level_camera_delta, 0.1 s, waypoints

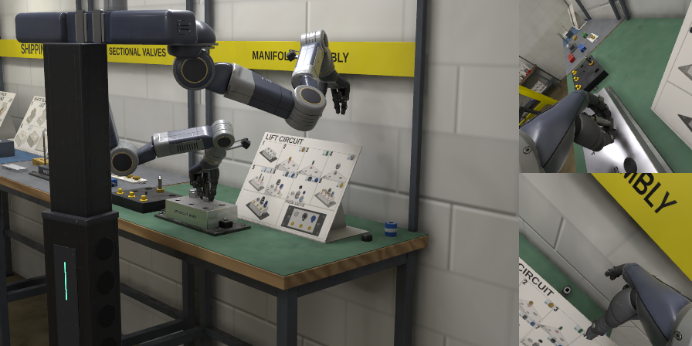R 216 220 2222, 0 100 0, 62 0 79, 96, tips 15 -12 123, 24 105 124, 6 106 125, -10 40 66, -21 39 60. L -161 487 2245, 0 100 0, 58 0 -82, 27, tips 15 -26 124, 24 -69 125, 6 -68 125, -10 -40 64, -21 -40 57. Base. Camera 571, 0 18 98, 100 0 0

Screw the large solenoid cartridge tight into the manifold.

R499500500500499500500t500500500i499500500m500500500r500500500l500500500 L500501501500520500485t501487497i499507498m500506498r500500495l501500497 B500500500
